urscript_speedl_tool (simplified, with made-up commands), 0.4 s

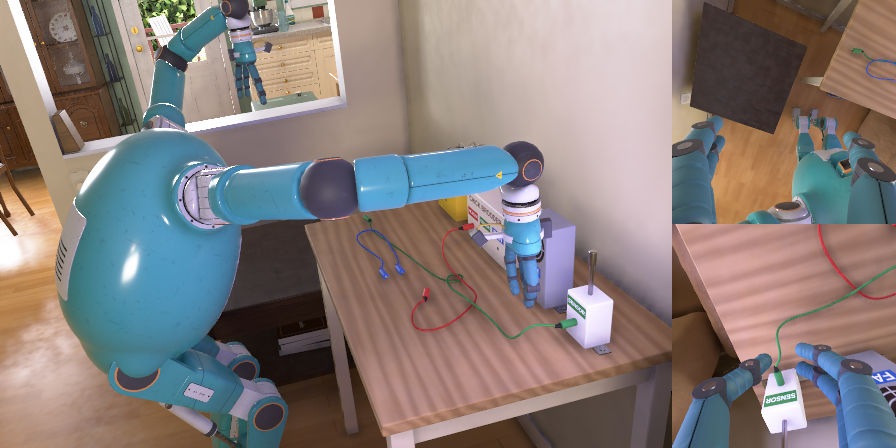R 252 560 830, 4 100 -1, 2 1 100, 25, tips 0 -22 146, 12 20 147, -12 20 146. L -274 309 1558, 0 100 0, 49 0 -87, 126, tips 0 75 145, 12 -74 147, -12 -74 147. Base. Camera 665, -6 42 90, 99 13 0

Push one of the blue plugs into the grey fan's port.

right: speedl(in_tool([0.143, 0.192, 0.012, 0.01, 0.00, 0.88]), a=5)
right: rq_move(204)
right: set_thumb([0.000, 0.000, 0.000])
right: set_index([0.000, 0.000, 0.000])
right: set_middle([0.000, 0.000, 0.000])
left: speedl(in_tool([0.000, 0.000, 0.000, 0.00, 0.00, 0.00]), a=5)
left: rq_move(0)
left: set_thumb([0.000, 0.000, 0.000])
left: set_index([0.000, 0.000, 0.000])
left: set_middle([0.000, 0.000, 0.000])
set_base([0.000, 0.000, 0.000])
